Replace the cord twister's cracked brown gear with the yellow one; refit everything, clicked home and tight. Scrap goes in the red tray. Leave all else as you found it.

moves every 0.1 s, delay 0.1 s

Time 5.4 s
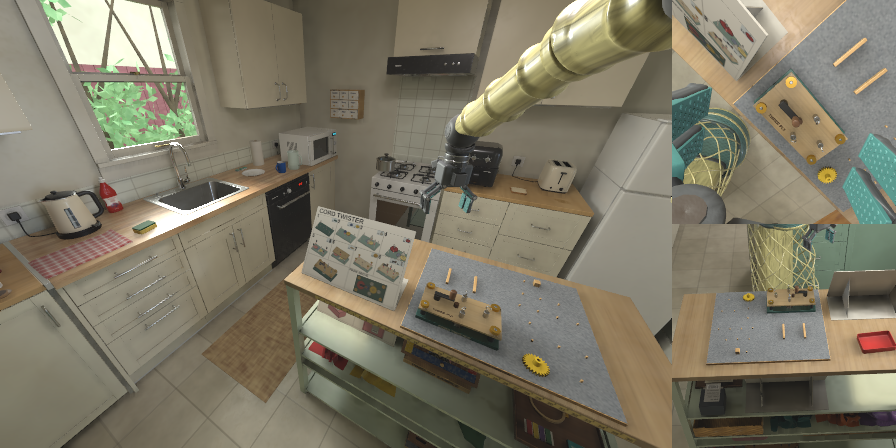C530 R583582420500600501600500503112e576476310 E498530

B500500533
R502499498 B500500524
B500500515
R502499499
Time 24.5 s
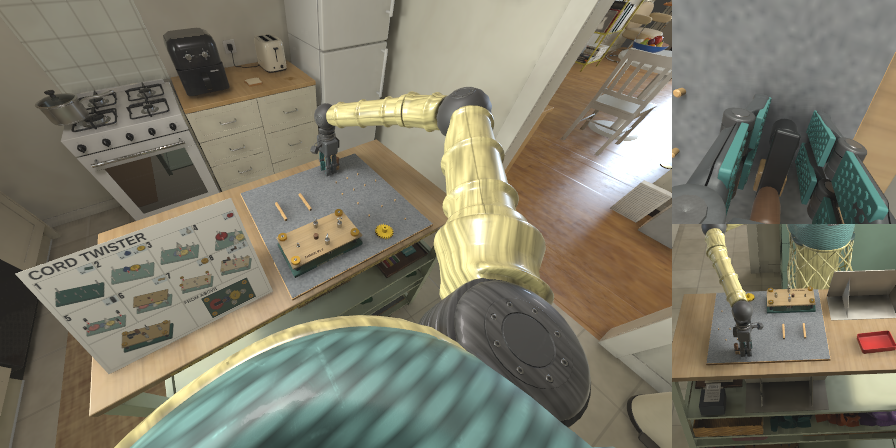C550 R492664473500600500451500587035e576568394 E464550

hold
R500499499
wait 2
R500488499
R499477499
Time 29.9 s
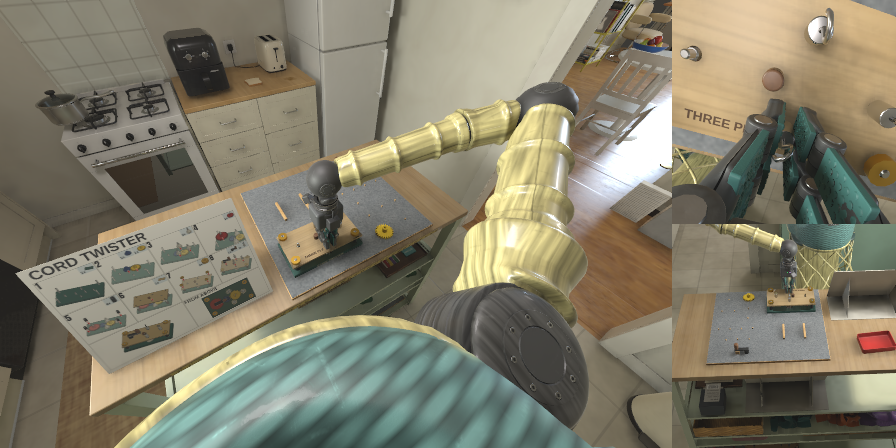C550 R492649365499600500587501550011e609561379 E464550

R501471502
R502470506500497500500
R505477519500491500500
R509484533500486499500
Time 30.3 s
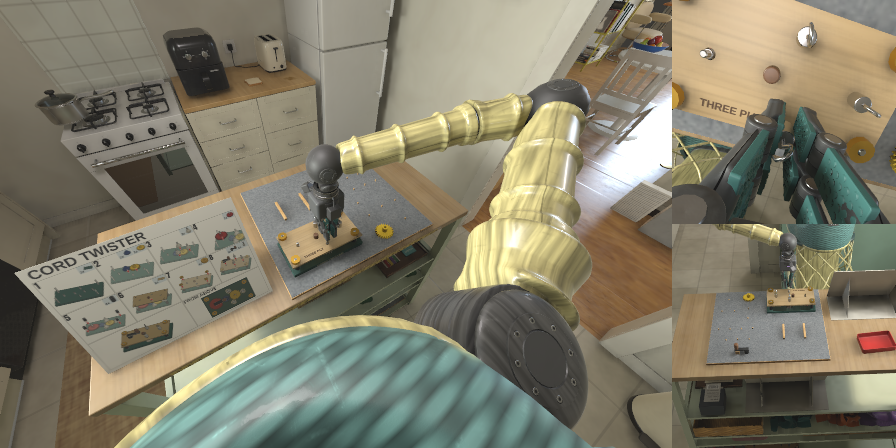C550 R493638367499600500586501551011e612558377 E464550

R512491542500482499500
R514497547500479500500
R514500549500478500500
R515502549501478500500
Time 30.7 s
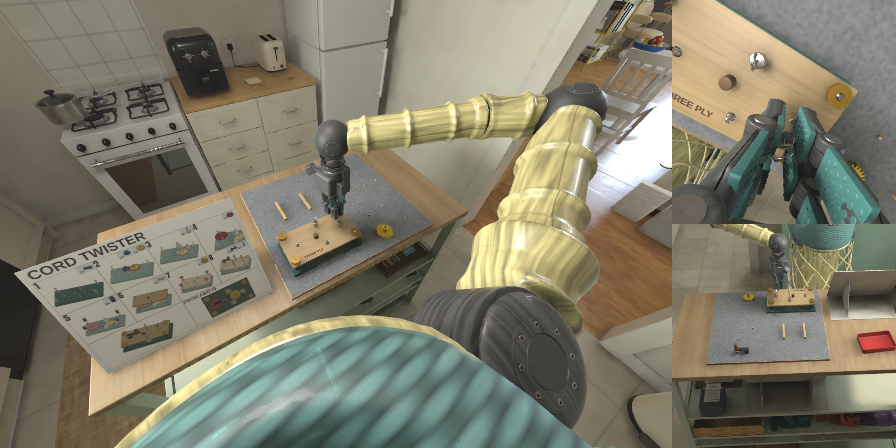C550 R498633384499600499569501572011e618559373 E464550

R515505549501478500500e506507497
R514507549501478500500e504508499
R514509549501478500500e499502501
R514510549502478500500e497500502
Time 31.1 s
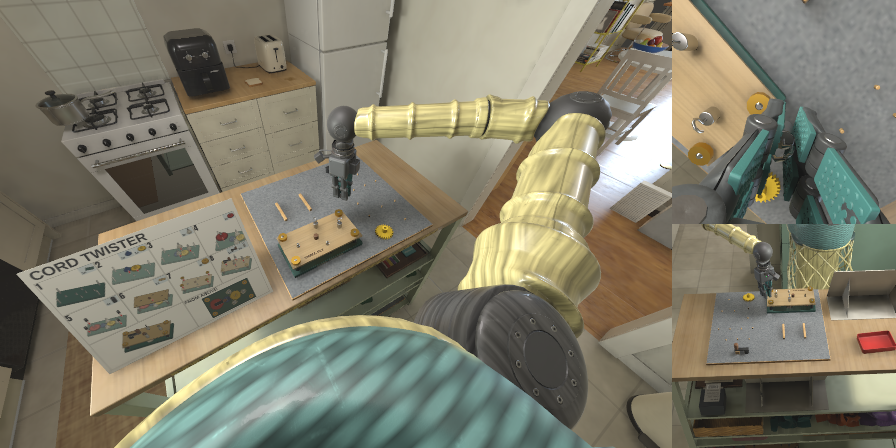C550 R505636406499600499542502591011e620563372 E464550

R514509548502478500500e496501503
R514509548501479500500e494503505
R514509549501479500500
R514510549501478500500
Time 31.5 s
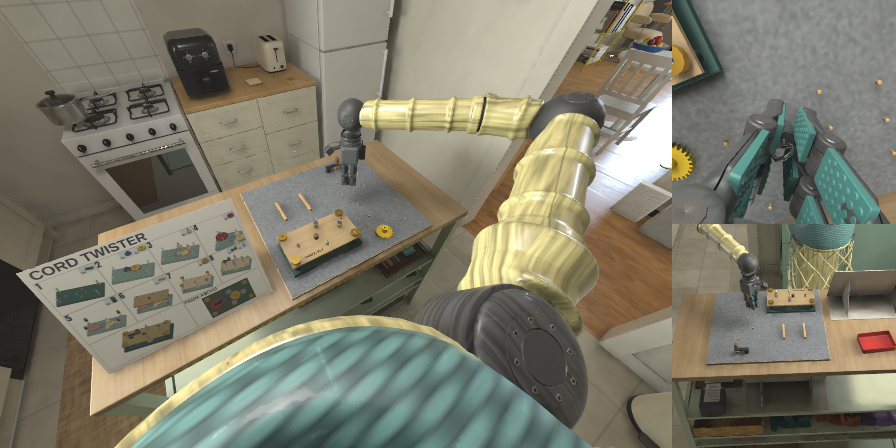C550 R512640428499600499510501600011e618563373 E464550

R514510548502478500500
R514509548502478500500
R514509548501478500500
R513509546501479500500
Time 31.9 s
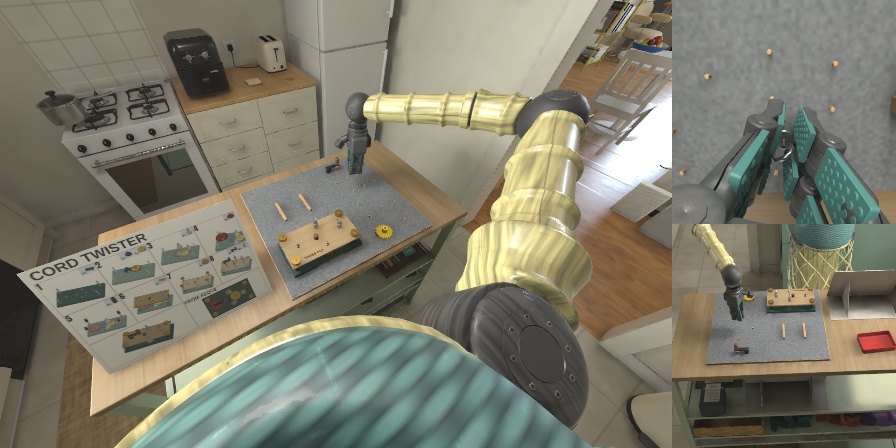C550 R519645449499600499476500597011e613563377 E464550

R510507538502483500500e485502509
R507505527502488499500e488503507
R504502513501494499500e494504504
R500500504501498500500e499502501
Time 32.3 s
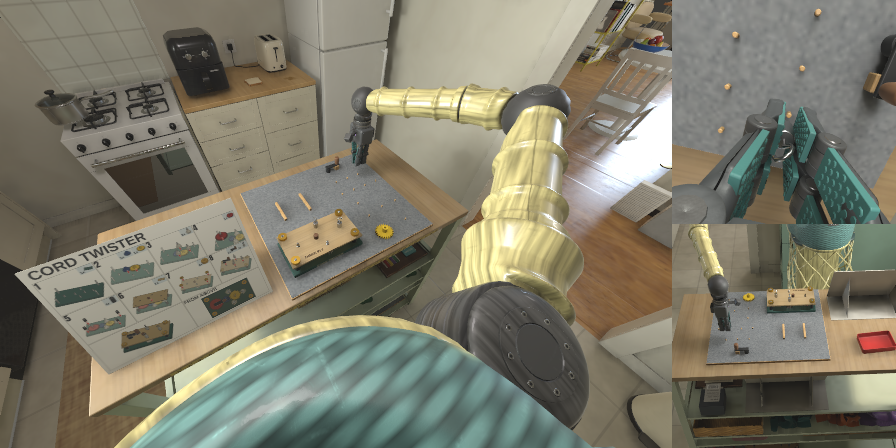C550 R524647466499600500452500588011e606562381 E464550

Re500499500
hold
R499499499
hold
